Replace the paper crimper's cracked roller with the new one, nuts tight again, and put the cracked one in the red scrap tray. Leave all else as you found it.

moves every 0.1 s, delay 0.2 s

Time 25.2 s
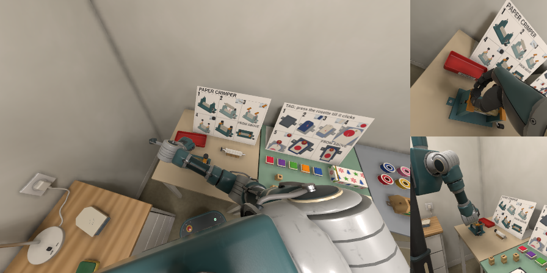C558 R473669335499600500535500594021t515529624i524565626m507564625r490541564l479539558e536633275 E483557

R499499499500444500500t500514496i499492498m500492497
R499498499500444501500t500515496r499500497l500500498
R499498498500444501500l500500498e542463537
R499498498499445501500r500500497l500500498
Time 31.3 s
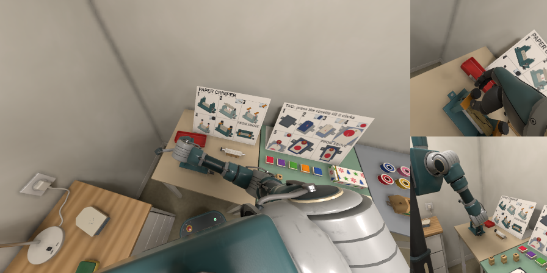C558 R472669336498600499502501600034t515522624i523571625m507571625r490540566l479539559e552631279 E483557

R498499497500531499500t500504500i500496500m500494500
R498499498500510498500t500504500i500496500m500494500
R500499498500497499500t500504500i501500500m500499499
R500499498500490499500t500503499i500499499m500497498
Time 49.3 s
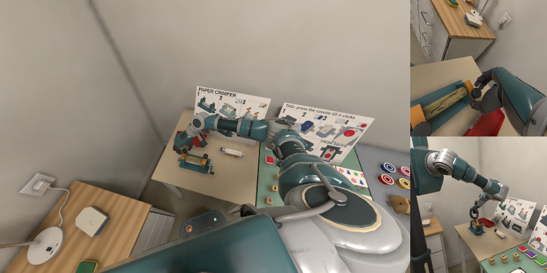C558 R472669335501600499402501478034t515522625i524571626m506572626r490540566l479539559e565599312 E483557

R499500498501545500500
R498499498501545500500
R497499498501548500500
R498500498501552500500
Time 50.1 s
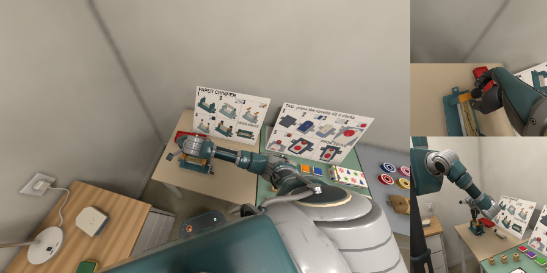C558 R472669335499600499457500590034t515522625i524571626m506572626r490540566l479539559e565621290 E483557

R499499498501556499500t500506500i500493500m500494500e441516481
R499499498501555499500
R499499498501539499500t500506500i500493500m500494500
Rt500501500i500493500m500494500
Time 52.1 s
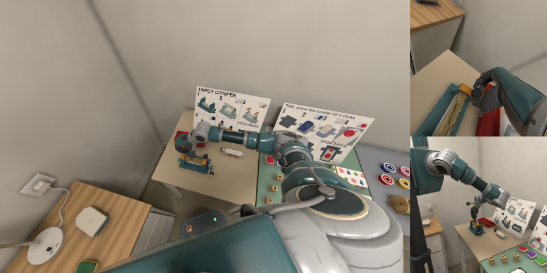C558 R472669335501600500401500517019t515530624i525563625m506564625r490541557l479541552e572606304 E483557

R499498499499452500500t502511498i498494499m500495498
R499498498499449500500t501512497m500494498r500501499e462497514
R499498498499447500500t500514496i498492498
R499499498500446500500t500513497i499493498r499501500
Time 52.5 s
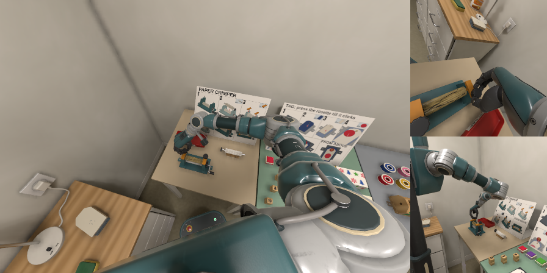C558 R472669335500600500411500455020t516529624i524563626m506564625r490542556l478542551e564597314 E483557

R499499498500445500500
R499499498501445499500t500515496e444490509
R499499498501445499500t501516495i498492497m500493497
R499499498500445499500t502517495
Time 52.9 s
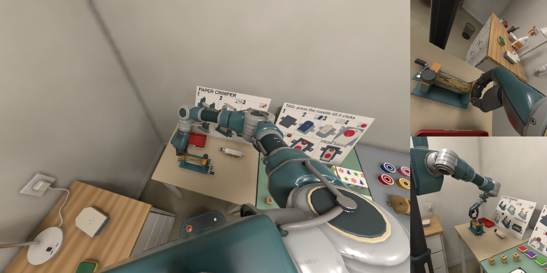C558 R472668335500600500466499406020t515529625i524563626m506564625r490543556l478542550e545595319 E483557

R499499498500445499500
R499499498501446499500e461489499
R500500498501447499500
R500500499501459499500
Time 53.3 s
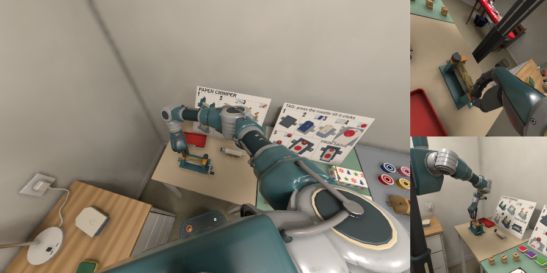C558 R472668334500600500539500408019t516529624i524563625m506564625r489543556l478542550e526592320 E483557

R500500499501478499500
R499500499501493500500
hold
R499500498500500500500t500514496i499492498m500494498
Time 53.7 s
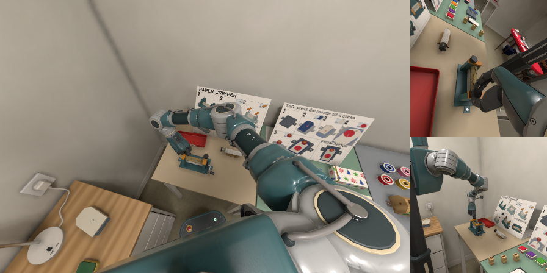C558 R472668335500600500576500435019t516529624i524563625m506564625r489543556l478542550e519588321 E483557

R500500498t499511497i499494498m500495498
hold
hold
R499498498
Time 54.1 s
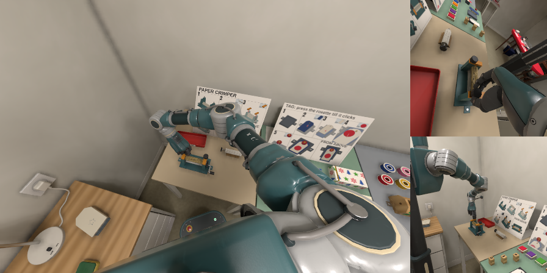C558 R472668335500600500577500436020t515529624i524563625m506564625r489543556l478542550e519588320 E483557

R499490498
R501481499500502500500t501513496
R510479504500512500500t501512497
R522485509500524500500e529494509
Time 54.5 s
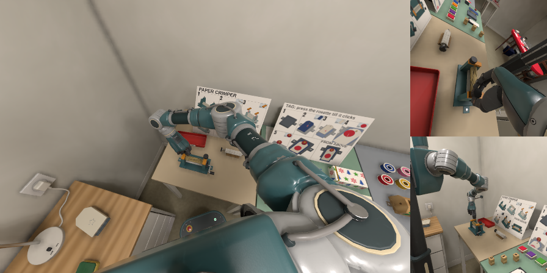C558 R472666334500600500577500436020t515529624i524563625m506564625r489543556l478542550e519588321 E483557

R532494514500535500500i499493498e539498507
R536501516500541500500e544503503
R539508516500543500500e546507499
R539513515500543500500t502513496i498493498e547509495
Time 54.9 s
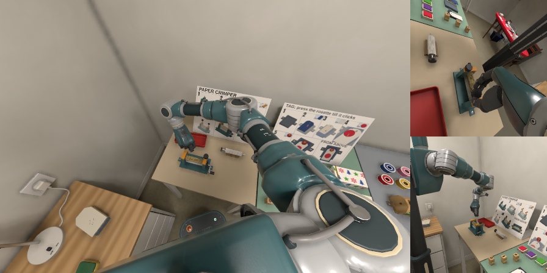C558 R479661338500600501555500417020t515529624i524563625m506564625r489543556l478542550e530585324 E483557

R538520515500543500500t502515496i498492498m500493497e543511492
R537527515500543500500t502516495i498491498m500492497e539514489
R533537515500539500500i498491497e528517486
R528545512501533500500e514521486
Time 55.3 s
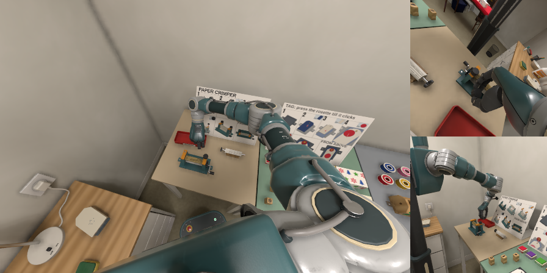C558 R496668346501600500491500400019t515529624i524563625m506564625r489543556l478542550e548589322 E483557

R518545507501521500500e498521488
R509537502501510500500e487518492
R501526500501503501500e483513495
R500517499
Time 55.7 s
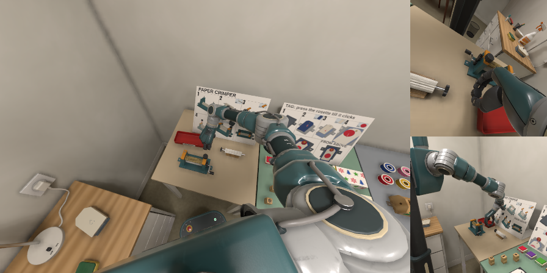C558 R506685350501600499452499412019t515530624i524563625m506564625r489543556l478542550e555596317 E483557

R500510498t502511497i499493498m500495498
R500505499
hold
hold
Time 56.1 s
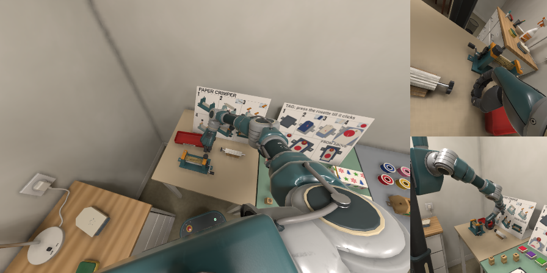C558 R507692350500600499451499413019t515529624i524563625m506564625r489543556l478542550e551600315 E483557

hold
Rt501509498i499495499m500496499
Rt500503500i499498500m500499500
Rt500499500i500501500m500501500
Rt500499500m500501500
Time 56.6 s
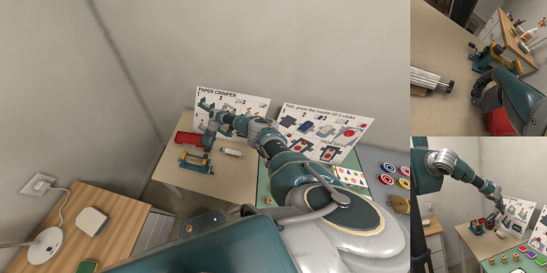C558 R507692351500600500451500413020t516529624i525563625m506564625r489543556l478542550e550600315 E483557

Rt500499500i500502500m500502500
Rt500498500i500502500m500502500
Rt500495500i500507500m500505500r500499501l500499501
Rt500494500i499507500m500505500r500500503l501497503
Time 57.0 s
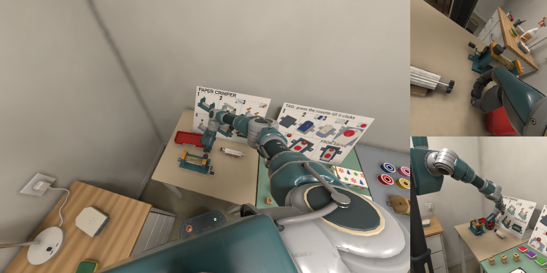C558 R507692351500600500451500413024t516527625i525565626m506567625r489543556l478542550e550600315 E483557

Rt500494500i499505500m500503500r500499504l500499504
Rt500498500i499501500r500498507l500499503
R499498498t500498500i500502500m500502500l501500505
R499491498t500497500i500504500m500504500r500499505
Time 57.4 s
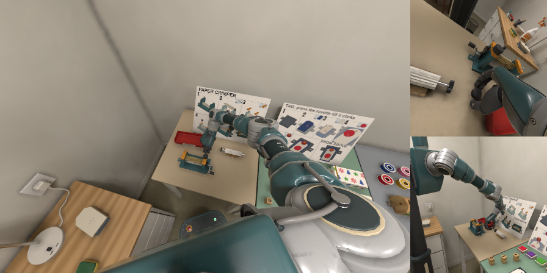C558 R507692351500600500451500413035t515521624i524572625m506571625r490542559l478540553e550600315 E483557

R499481498500502500500t500498500l501500504
R499467497500509500500l500500502
R499459494500518500500
R498459491500530500500e554481492
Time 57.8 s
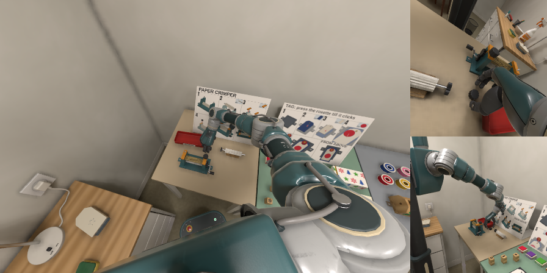C558 R507687350500600500450500413042t515519624i524575625m506575625r490540566l479539559e553599316 E483557

R497466488500539500500e555483486
R496473487500544501500e552485481
R496479486500545501500e546486479
R496483487500545501500
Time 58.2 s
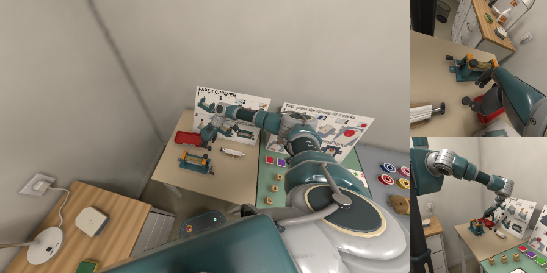C558 R506672347501600500418501442042t515519624i524576625m506575625r490540566l479539559e573592313 E483557

R496487488500544500500
R496489489500540501500
R496491489500536501500e520494485
R496492488499534501500e516509479
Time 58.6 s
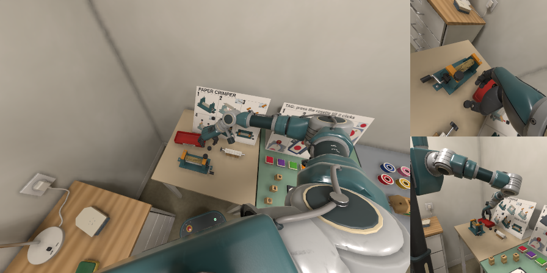C558 R504666343501600500400501500042t515519624i524576625m506575625r490540566l479539559e589586305 E483557

R496493488500535501500e512523473
R497494489500536500500e507533468
R497494489500539500500e501537468
R496494489500543500500e493537473
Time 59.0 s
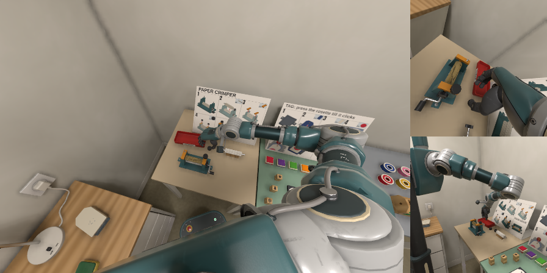C558 R503663339500600500411500546042t515519624i524576625m506575625r490540566l479539559e596588297 E483557

R496495489501546500500e486537478
R496496489501546499500e477538482
R496497488500546499500e469540485
R496498487500546499500e462541486
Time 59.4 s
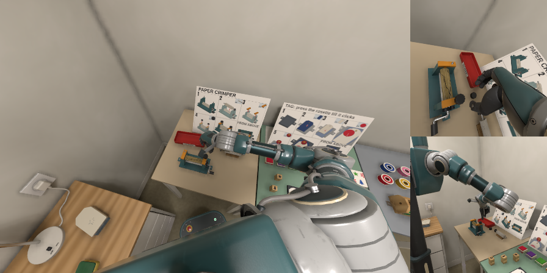C558 R502661336499600500445500584042t515519624i524576625m506575625r490540566l479539559e594603287 E483557

R496501486500546499500e456540487
R496503486500545499500e452536488
R496506488500540499500
R497509490499532498500
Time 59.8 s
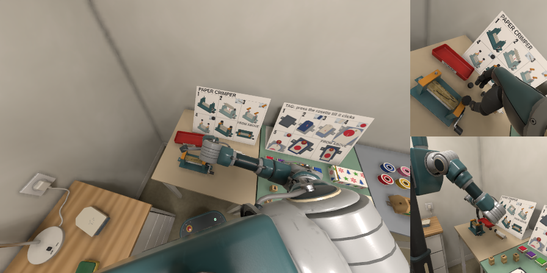C558 R502660331498600501514500599042t515519624i524576625m506575625r490540566l479539559e581618280 E483557

R498508493499519498500
R498504496500508499500
hold
hold
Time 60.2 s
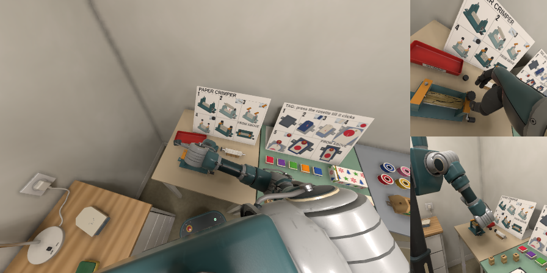C558 R501662328499600501550500587042t515519624i524576625m506575625r490540566l479539559e567628276 E483557

hold
hold
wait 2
R500507498499500499500t500503500i500497500m500497500
R500513498t500506499m500497499r500500499
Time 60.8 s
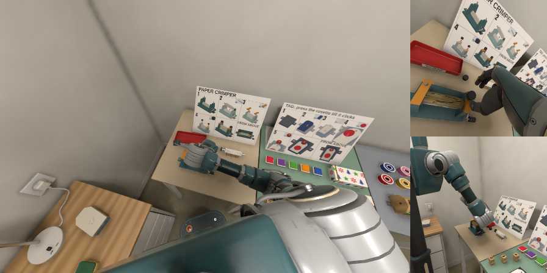C558 R501663328499600501550500587042t515519624i524576625m506575625r490540566l479539559e566628276 E483557

R499517498t500502500m500498500r501500500
R499514498t500504500i500495500m500495500
R500509498i500495500
R500503499t500504500i500495500m500495500
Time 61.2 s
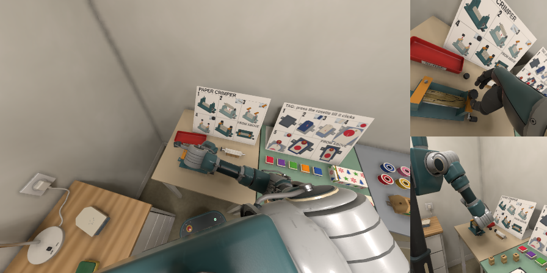C558 R501666328500600500550500587036t515522624i524573625m506573625r490540566l479539559e565629275 E483557

Rt500504500i500495500m500495500r499500500
Rt500504500i500495500m500495500
Rt500504500i500494500m500495500
Rt500504499i500497499m500498499
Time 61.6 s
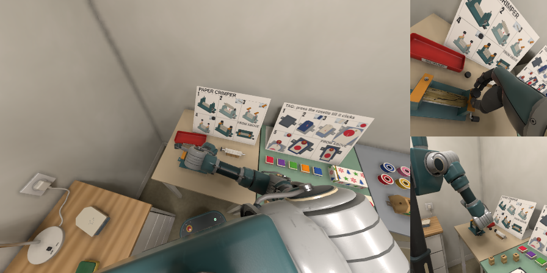C558 R501669327500600500550500587025t515526624i524567626m506566625r490540566l479539559e566629274 E483557

Rt501514496i499494498m500494497r500501498l500500498
Rt502523492i498489496m499490495r500500497
Rt502524491i498488496m499489495r500500497l501500497
Rt502524491i498487495m499488495r500500497
Rt502524492i498487496r500500497l501501498
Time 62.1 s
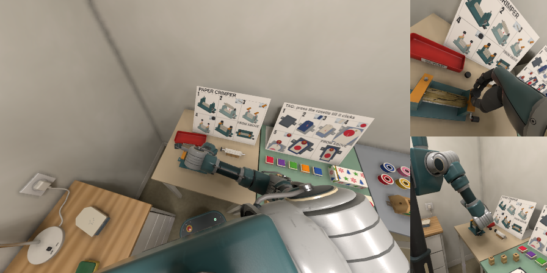C558 R501669327500600500550500587021t515529624i524564625m506564625r490540565l478539558e566629274 E483557

Rr500500497l501501498
Rr500500497l500500498
Rl500500498
Rr500501497l500500498
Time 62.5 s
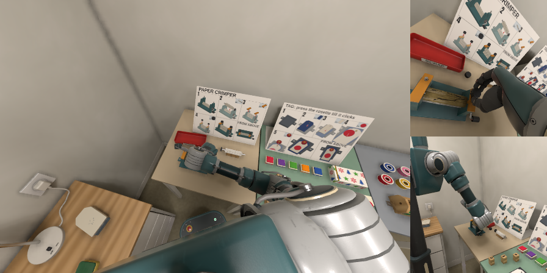C558 R501669327500600500550500587019t515530624i524564625m505563624r490540560l479540555e566629274 E483557

hold
Rl500501498
R499497499
Rr500501499
hold
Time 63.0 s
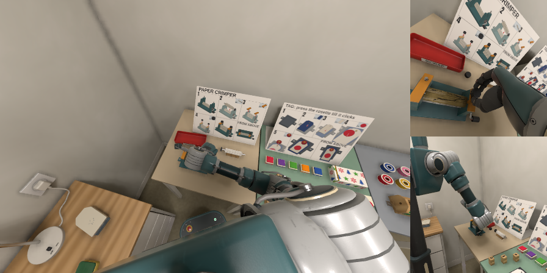C558 R501669327500600500550500587019t515530624i524564625m505563624r490541557l478541552e566629274 E483557

hold
R499498500500478500500i498486495r499502499l500501500e526485508
R500498500500455500500
R500497499500442501500
R499497499500441501500e556455519
